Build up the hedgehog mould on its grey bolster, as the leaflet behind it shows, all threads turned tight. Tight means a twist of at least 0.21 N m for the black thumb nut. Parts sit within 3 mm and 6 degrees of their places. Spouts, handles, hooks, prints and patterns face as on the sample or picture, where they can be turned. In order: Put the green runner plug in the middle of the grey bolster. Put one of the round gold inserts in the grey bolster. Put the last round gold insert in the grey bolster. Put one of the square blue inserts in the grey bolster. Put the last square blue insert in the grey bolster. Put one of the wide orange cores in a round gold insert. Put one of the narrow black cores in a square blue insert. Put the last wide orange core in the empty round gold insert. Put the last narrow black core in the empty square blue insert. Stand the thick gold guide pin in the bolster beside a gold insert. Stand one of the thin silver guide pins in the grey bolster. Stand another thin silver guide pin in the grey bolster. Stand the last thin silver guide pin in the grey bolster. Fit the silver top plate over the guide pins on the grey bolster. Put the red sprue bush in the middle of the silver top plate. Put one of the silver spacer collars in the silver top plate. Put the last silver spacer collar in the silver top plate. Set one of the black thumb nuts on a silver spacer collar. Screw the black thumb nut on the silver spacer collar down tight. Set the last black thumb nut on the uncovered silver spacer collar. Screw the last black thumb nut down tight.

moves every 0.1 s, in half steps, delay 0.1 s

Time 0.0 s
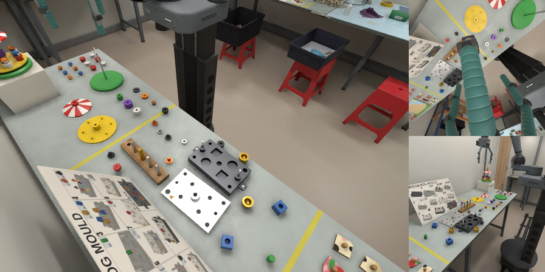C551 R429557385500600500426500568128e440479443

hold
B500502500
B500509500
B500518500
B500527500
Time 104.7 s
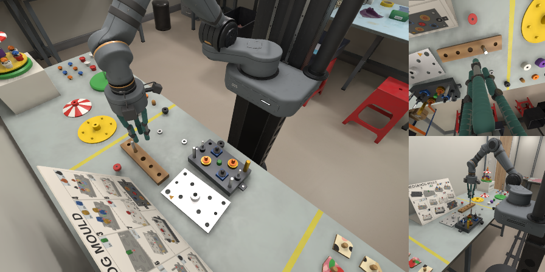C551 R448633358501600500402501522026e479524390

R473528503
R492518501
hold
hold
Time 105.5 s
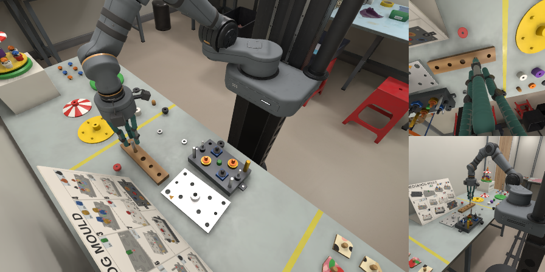C551 R442643358500600500402500522027e474530387

R500518500
R500506500
hold
R500500500500500500474
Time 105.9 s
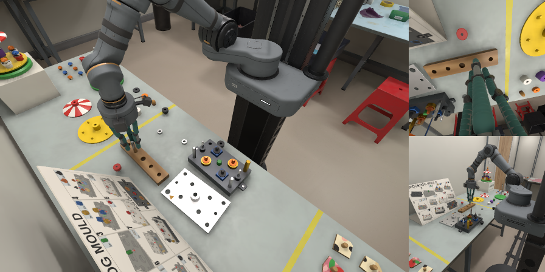C551 R442647358500600500402500522026e473532387

hold
hold
hold
hold
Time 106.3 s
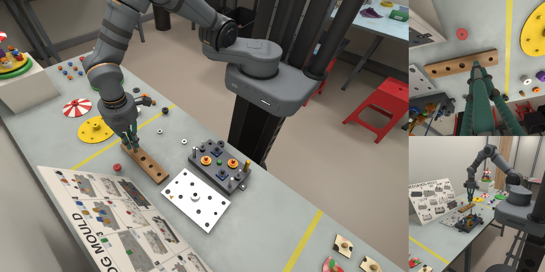C551 R442646358500600500402500522012e473531387

hold
hold
hold
hold
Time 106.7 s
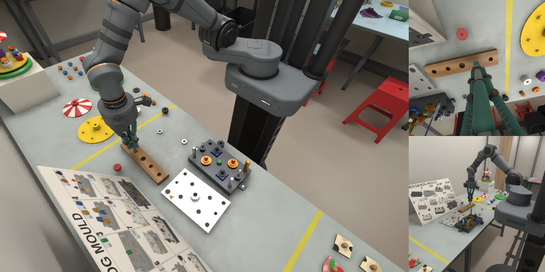C551 R442646358500600500402500522011e473532387

hold
R500484500e506496508
R503468500e514486515
R509456502
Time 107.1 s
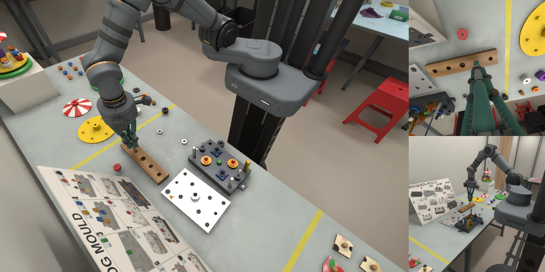C551 R442643358500600500402500522010e475530388

R521452503
R550462506
R580476511
R599488514
